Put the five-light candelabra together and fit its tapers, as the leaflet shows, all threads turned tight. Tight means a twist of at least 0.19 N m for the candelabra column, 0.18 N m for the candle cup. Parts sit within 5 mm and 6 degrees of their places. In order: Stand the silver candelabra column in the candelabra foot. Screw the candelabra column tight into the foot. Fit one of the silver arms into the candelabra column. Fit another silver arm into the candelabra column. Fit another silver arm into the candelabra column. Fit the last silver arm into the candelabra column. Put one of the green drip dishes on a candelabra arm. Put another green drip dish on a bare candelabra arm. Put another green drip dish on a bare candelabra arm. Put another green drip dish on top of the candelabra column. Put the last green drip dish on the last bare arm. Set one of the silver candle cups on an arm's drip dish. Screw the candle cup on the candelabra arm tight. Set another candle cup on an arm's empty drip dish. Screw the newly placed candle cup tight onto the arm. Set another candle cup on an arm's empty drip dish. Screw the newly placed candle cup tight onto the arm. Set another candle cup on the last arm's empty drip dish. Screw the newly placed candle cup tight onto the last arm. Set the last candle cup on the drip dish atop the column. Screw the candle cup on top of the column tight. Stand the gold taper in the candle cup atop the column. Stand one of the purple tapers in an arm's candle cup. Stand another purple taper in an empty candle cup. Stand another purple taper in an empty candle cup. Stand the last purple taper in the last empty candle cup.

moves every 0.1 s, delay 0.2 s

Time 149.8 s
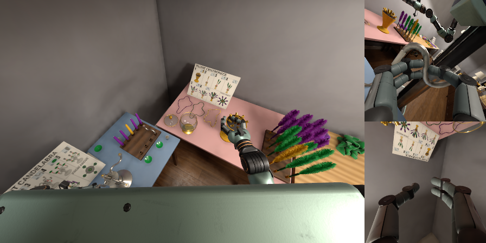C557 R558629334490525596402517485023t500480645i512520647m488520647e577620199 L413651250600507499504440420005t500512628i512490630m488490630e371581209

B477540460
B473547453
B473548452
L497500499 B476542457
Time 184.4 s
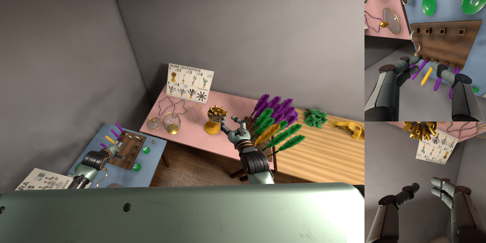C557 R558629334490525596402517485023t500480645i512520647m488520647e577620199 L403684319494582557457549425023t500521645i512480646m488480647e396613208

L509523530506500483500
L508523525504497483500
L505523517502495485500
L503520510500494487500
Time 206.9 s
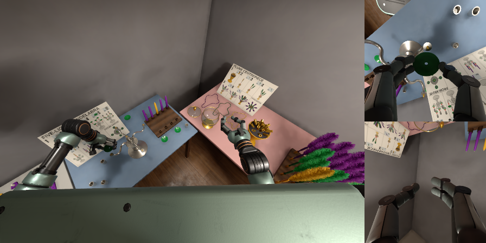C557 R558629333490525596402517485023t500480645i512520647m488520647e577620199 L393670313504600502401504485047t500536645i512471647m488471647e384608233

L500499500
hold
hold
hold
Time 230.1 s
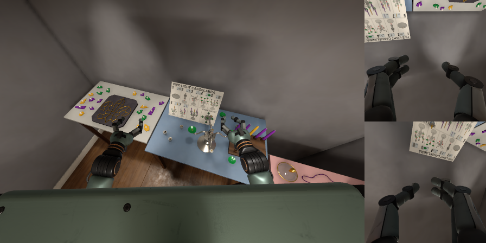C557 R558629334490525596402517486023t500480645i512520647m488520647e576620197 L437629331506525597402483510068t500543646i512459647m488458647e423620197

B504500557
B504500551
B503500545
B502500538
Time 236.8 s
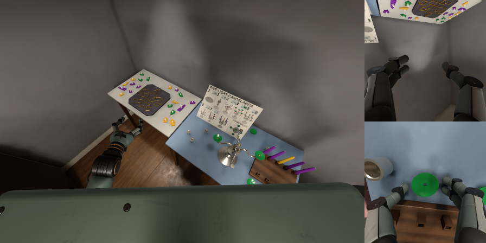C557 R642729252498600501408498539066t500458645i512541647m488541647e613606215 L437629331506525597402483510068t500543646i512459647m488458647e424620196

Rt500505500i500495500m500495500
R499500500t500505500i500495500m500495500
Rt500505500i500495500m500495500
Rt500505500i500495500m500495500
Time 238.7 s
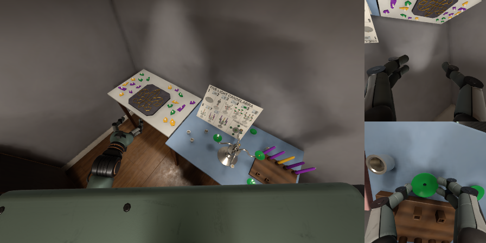C557 R640724253498600501405498531048t500465645i512530646m488530646e615602212 L437629331506525597402483510068t500543646i512459647m488458647e424620196

R452468527500466499500
R450465528499469499500
R449463527499473499500
R449461527500476500500
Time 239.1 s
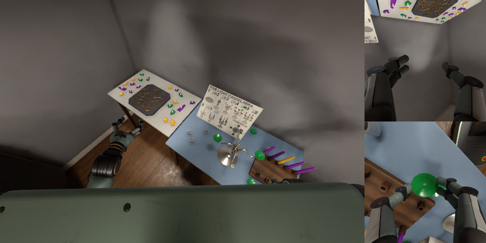C557 R623712263500600500401500487048t500465645i512530646m488530646e619596209 L437629331506525597402483510068t500543646i512459647m488458647e424620196

R450459524500480500500
R452456522500483500500
R453453520500486500500
R454451518500488500500
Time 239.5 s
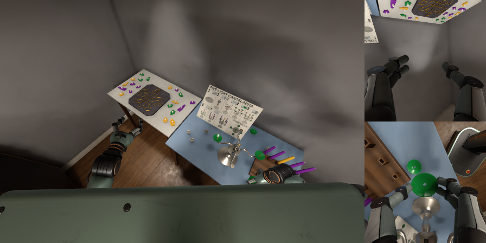C557 R602696273502600500411501455048t500465645i512530646m488530646e620595209 L437629331506525597402483510068t500543646i512459647m488458647e424620196

R456453518
R457456522500499501500
R460468528501507502500
R464482533502514503500
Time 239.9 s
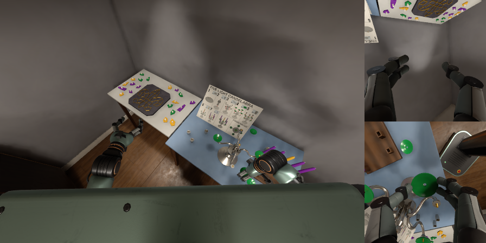C557 R583676281502600501418502444048t500465645i512530646m488530646e616601210 L437629331506525597402483510068t500543646i512459647m488458647e424620196

R472494529501514503500
R481500523501510502500
R490502515501506501500
R495502508501504501500
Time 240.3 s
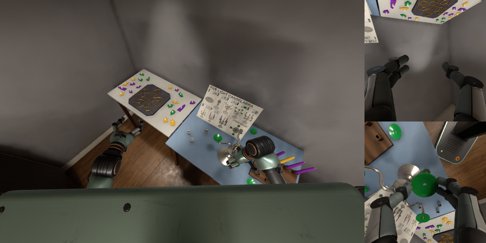C557 R570669294498600503409500458048t500465645i512530646m488530646e593621215 L437629331506525597402483510068t500543646i512459647m488458647e425620196

R498501503
R499500501
hold
hold
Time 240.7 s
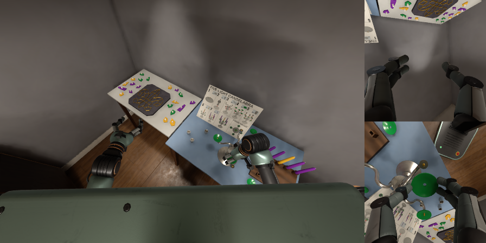C557 R568670297498600504408499462048t500465645i512530646m488530646e585625218 L437629331506525597402483510068t500543646i512459647m488458647e424620196

hold
hold
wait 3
R501500499
hold
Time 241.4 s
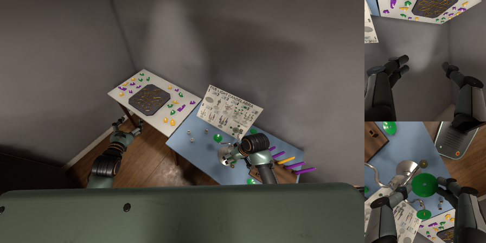C557 R568670297498600504408499462048t500465645i512530646m488530646e585625219 L437629331506525597402483510068t500543646i512459647m488458647e424620196

hold
hold
R504501492
R507504484501500501500
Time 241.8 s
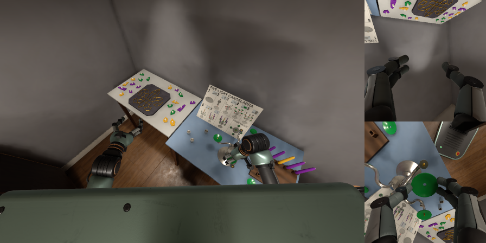C557 R568670297497600504408499462048t500465645i512530646m488530646e585625218 L437629331506525597402483510068t500543646i512459647m488458647e424620196

R508507480
R508508480501500502500
R505509487
R502508494
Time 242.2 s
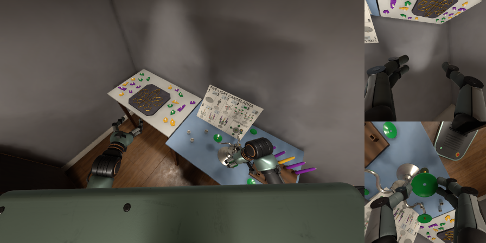C557 R571672292497600504408499462048t500465645i512530646m488530646e592620213 L437629331506525597402483510068t500543646i512459647m488458647e424620195

R500506499
R500503500
hold
hold
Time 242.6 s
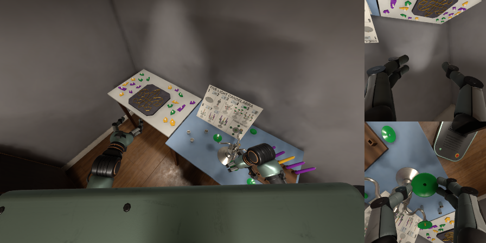C557 R572675289495600505408498462048t500465645i512530646m488530646e596617210 L437629331506525597402483510068t500543646i512459647m488458647e424620196

hold
R500500499501500500500
R499501499
R499502499501500499500
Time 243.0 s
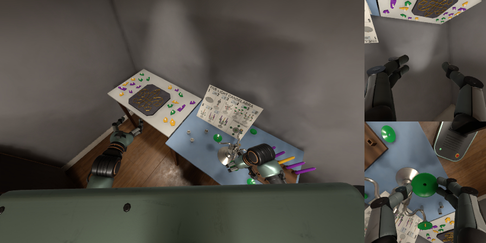C557 R572676289495600505408498462048t500465645i512530646m488530646e596617210 L437629331506525597402483510068t500543646i512459647m488458647e424620196

R499502500
R500503500
R500503500
R500499500
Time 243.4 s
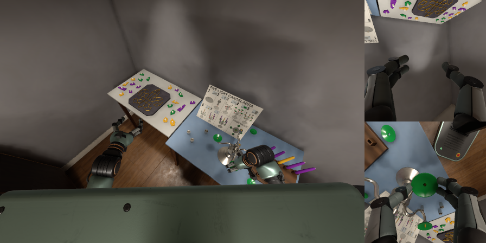C557 R572676289496600506408499462048t500465645i512530646m488530646e595617209 L437629331506525597402483510068t500543646i512459647m488458647e424620196

hold
hold
hold
hold
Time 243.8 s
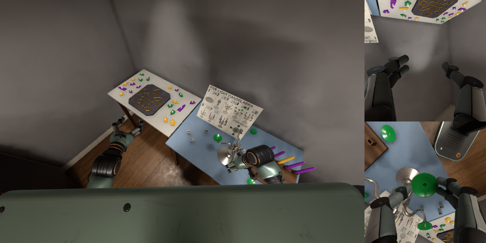C557 R572676289496600506408499462047t500465645i512530646m488529646e595617209 L437629331506525597402483510068t500543646i512459647m488458647e424620196

hold
R499496502
R498493504
R497492507
R497493508
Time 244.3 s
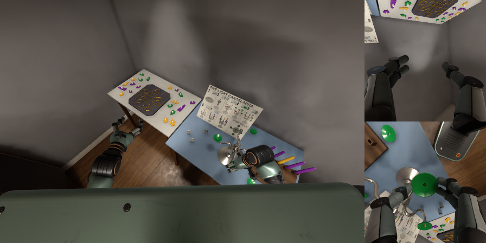C557 R572676289496600506408499462047t500465645i512530646m488529646e595618210 L437629331506525597402483510068t500543646i512459647m488458647e424620196

R496494508
R496494508
R496494508
R497495508
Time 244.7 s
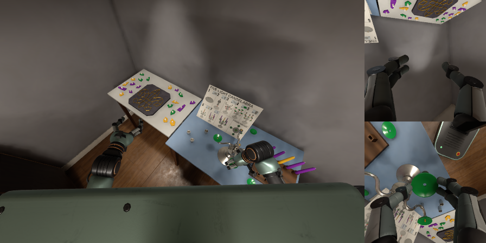C557 R570673292496600506408499462047t500465645i512530646m488529646e593620212 L437629331506525597402483510068t500543646i512459647m488458647e424620196

R497495507
R498496506
R498497505
R499498503
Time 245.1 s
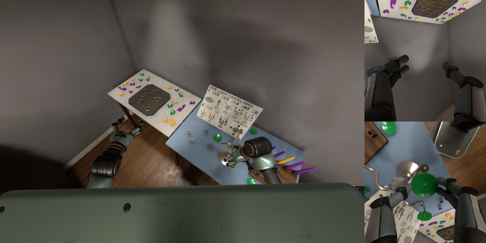C557 R569671296496600506408499462047t500465645i512530646m488529646e589623215 L437629331506525597402483510068t500543646i512459647m488458647e424620196

hold
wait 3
R499499500
hold
hold
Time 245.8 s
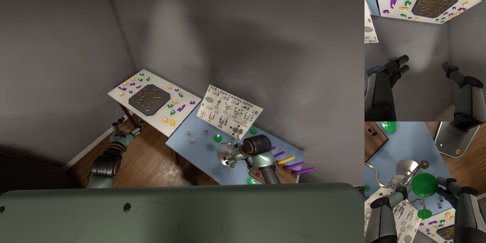C557 R569670297496600506408499462047t500465645i512530646m488529646e588624217 L437629331506525597402483510068t500543646i512459647m488458647e424620196

R500499499
hold
hold
R503502492
R506504484499500501500
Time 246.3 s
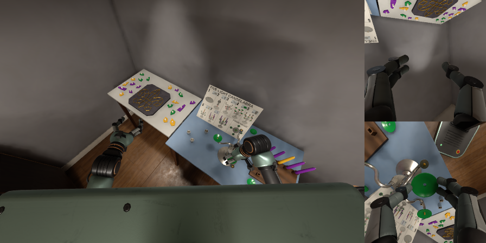C557 R568670297496600506408499462047t500465645i512530646m488529646e588624217 L437629331506525597402483510068t500543646i512459647m488458647e424620196

R507506480
R507508481500500501500
R505509488
R502508494
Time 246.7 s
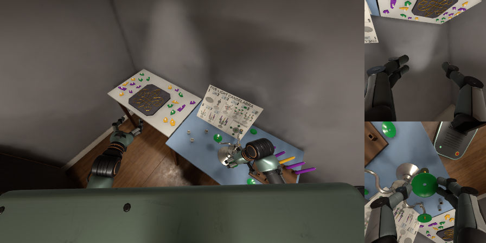C557 R571672292496600505408498462047t500465645i512530646m488529646e594619213 L437629331506525597402483510068t500543646i512459647m488458647e424620196

R500506499
hold
hold
hold
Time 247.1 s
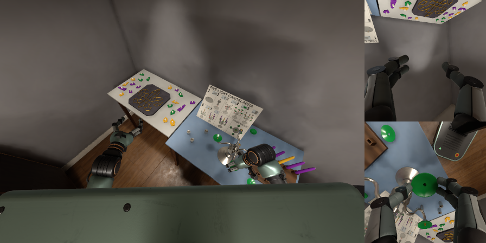C557 R572676289495600505408497462047t500465645i512530646m488529646e597617210 L437629331506525597402483510068t500543646i512459647m488458647e424620196

R500500499
hold
hold
R499500499
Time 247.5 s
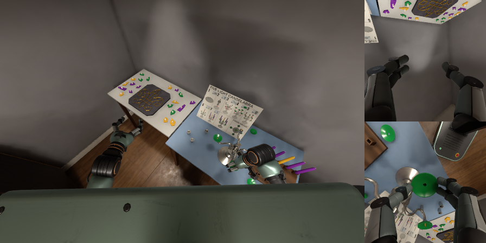C557 R572676289495600506408497462047t500465645i512530646m488529646e596617209 L437629331506525597402483510068t500543646i512459647m488458647e424620196

R498501499
R499501500
R500501500
R500501500
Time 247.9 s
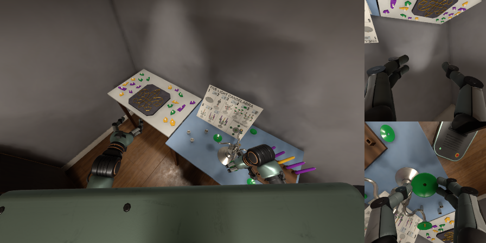C557 R572676289495600505408497462047t500465645i512530646m488529646e596617209 L437629331506525597402483510068t500543646i512459647m488458647e424620196

R500502499
hold
R500501500
R499501500
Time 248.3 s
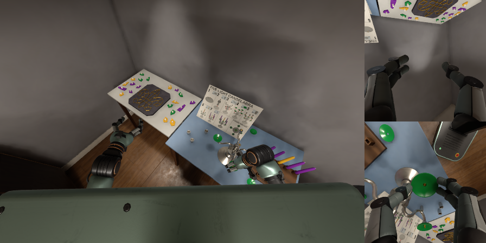C557 R572677289495600505408497462047t500465645i512530646m488529646e595617209 L437629331506525597402483510068t500543646i512459647m488458647e424620196

R499501500
R500502500
R500503500
R499503500
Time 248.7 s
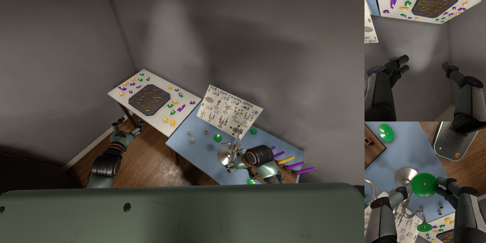C557 R571678289495600505408497462047t500465645i512530646m488529646e594618209 L437629331506525597402483510068t500543646i512459647m488458647e424620196

R499503499
R500503499
R500503499
R500499500
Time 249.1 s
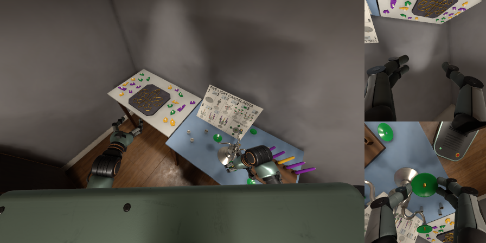C557 R571679289495600506408497462047t500465645i512530646m488530646e593618209 L437629331506525597402483510068t500543646i512459647m488458647e424620196

hold
hold
hold
R500500499
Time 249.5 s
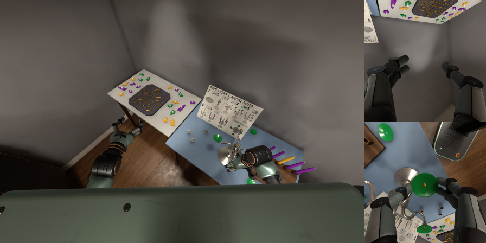C557 R571679289495600506408498462047t500465645i512530646m488530646e593618209 L437629331506525597402483510068t500543646i512459647m488458647e424620196

hold
Rt500511498i500491498m500493499
Rt500504500i500497500m500497500
Rt500499500i500501500m500501500
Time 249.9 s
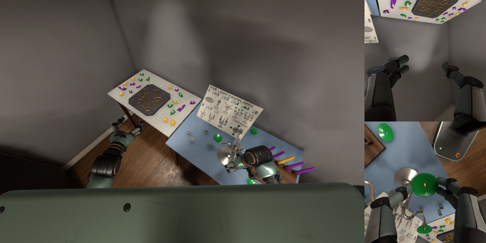C557 R571679289495600506408498462047t500465645i512530646m488530646e593618209 L437629331506525597402483510068t500543646i512459647m488458647e424620196

Rt500498500i500502500m500502500
Rt500497500i500503500m500503500
Rt500496500i500504500m500504500
Rt500493500i500509500m500509500
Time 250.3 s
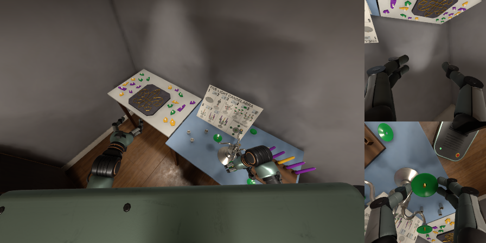C557 R571679289495600506408497462051t500463645i512532647m488531646e593618209 L437629331506525597402483510068t500543646i512459647m488458647e424620196

Rt500496500
Rm500506500
Rm500503500
hold
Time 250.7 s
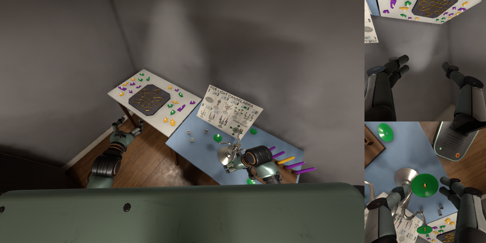C557 R571679289495600505408497462064t500458645i512539647m488539646e593618209 L437629331506525597402483510068t500543646i512459647m488458647e424620196

hold
R500492500
R500486499
R501485495500501500500
R503487490499502500500
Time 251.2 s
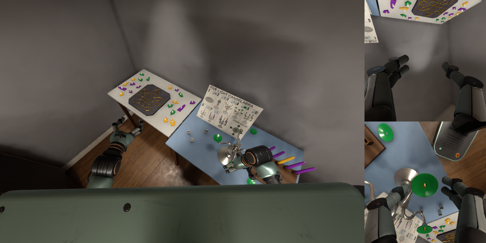C557 R571678289495600506408497462066t500458645i512541646m488541646e594618209 L437629331506525597402483510068t500543646i512459647m488458647e424620196

R508493479499501499500
R514500469498500498500
R520513467498502498500
R526526472498507499500
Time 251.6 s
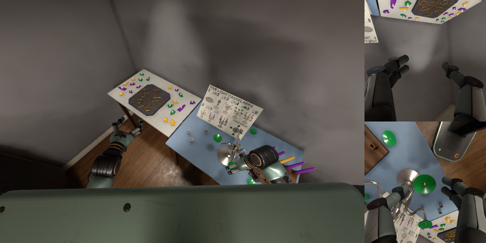C557 R573673284496600505407498463066t500458645i512541646m488541646e603612207 L437629331506525597402483510068t500543646i512459647m488458647e424620195

R534537480499513500500
R540543489499517500500
R545544496499521500500
R547544499499525500500
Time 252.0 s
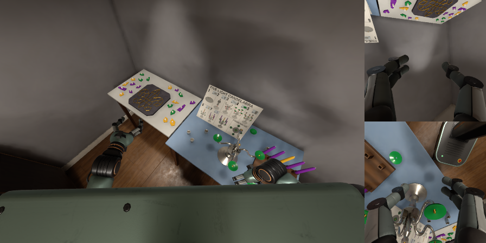C557 R584683273498600503404499473066t500458645i512541646m488541646e616597204 L437629331506525597402483510068t500543646i512459647m488458647e424620196

R546541502499528500500
R544538502499529500500
R535529502500525500500
R524520501500519500500
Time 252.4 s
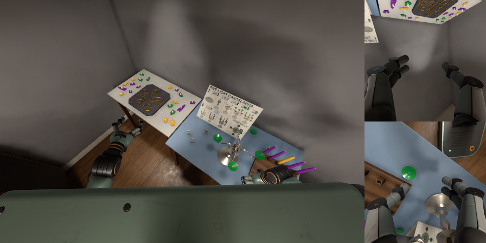C557 R603702272498600501400498508066t500458645i512541646m488541646e616598207 L437629331506525597402483510068t500543646i512459647m488458647e424620196

R514512501500513500500
R507506501500507499500
R503502500500503499500
R501501500
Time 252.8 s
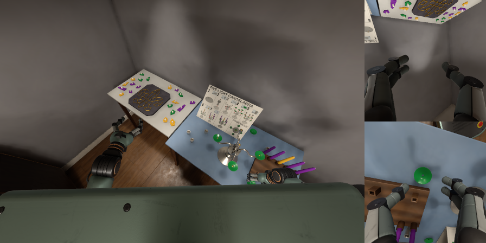C557 R615712273498600501407497536066t500458645i512541646m488541646e614603211 L437629331506525597402483510068t500543646i512459647m488458647e424620196

hold
R499499500500500500500
hold
hold
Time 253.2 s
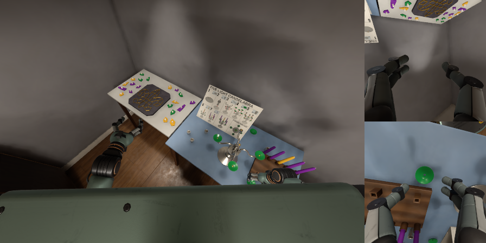C557 R616713273498600501408498539066t500458645i512541646m488541646e614604211 L437629331506525597402483510068t500543646i512459647m488458647e424620196

R501513499499505500500
R501527499499509500500
R499532499500507500500
R499528500
R499521500500501499500
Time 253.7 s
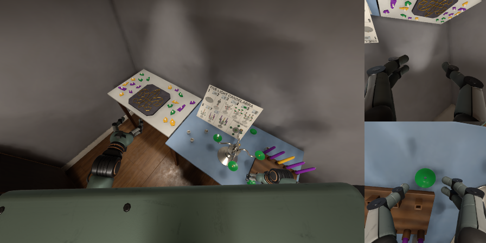C557 R616720273498600500411498546066t500458645i512541646m488541646e610609213 L437629331506525597402483510068t500543646i512459647m488458647e424620196

R500513500
R500508499
R500504499
hold
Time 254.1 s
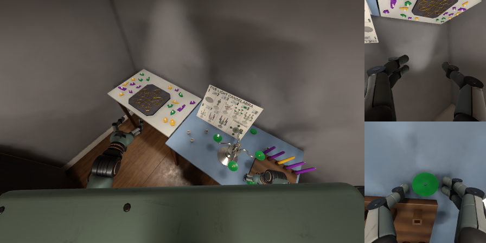C557 R616728273499600500412499548066t500458645i512541646m488541646e603615216 L437629331506525597402483510068t500543646i512459647m488458647e424620196

hold
Rt500499500
hold
Rt500504500i500496500m500496500
Rt500505500i500495500m500495500
R499500500
Rt500505500i500495500m500495500
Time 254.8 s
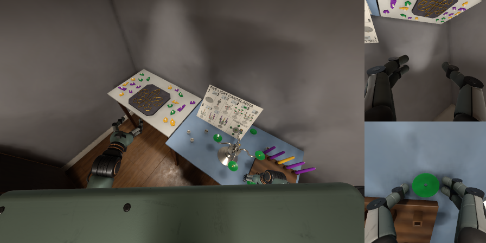C557 R616729273499600500412499547065t500458645i512540646m488540646e603616217 L437629331506525597402483510068t500543646i512459647m488458647e424620196

Rt500505500i500495500m500495500
Ri500495500m500495500
Rt500505500i500495500m500495500
Rt500505500i500495500m500495500
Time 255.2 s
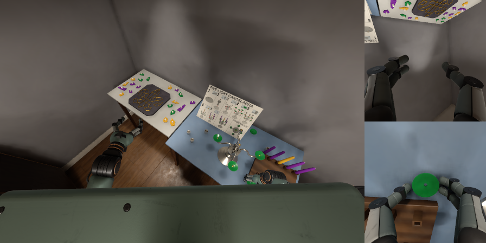C557 R616729273499600500412499547055t500463645i512535646m488535646e603616217 L437629331506525597402483510068t500543646i512459647m488458647e424620196

Ri500495500m500495500
Rt500501500i500499500m500499500
Rt500506499i500497499m500497499
Rt500511498i500493499m500493499
Rt500515497i500490498m500490498
hold
Ri500490498m500489498
hold
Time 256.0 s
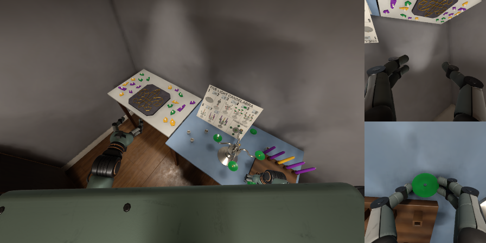C557 R616729273499600500412499547048t500466645i512531646m488531646e603616217 L437629331506525597402483510068t500543646i512459647m488458647e424620196

hold
R499493500
R498486500
R495478500500499501500
R490472500500498501500
R483461502501494500500
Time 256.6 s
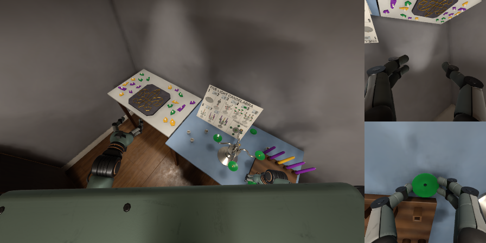C557 R615724273498600500412498547048t500466645i512531646m488531646e605613214 L437629331506525597402483510068t500543646i512459647m488458647e424620196

R478451505501490500500
R476445510500487501500
R477442516500487501500
R479442525500489500500
